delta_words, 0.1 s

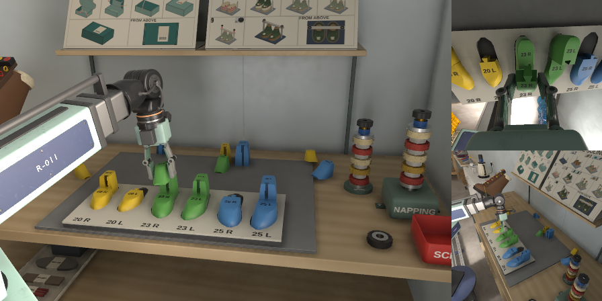R -173 421 926, 12 99 -2, 98 -12 -18, 42. Base. Camera 532, -1 37 93, 100 2 0

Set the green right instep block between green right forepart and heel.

R right 2 down 2 near 6 tipaway 0 close 11 B500500500
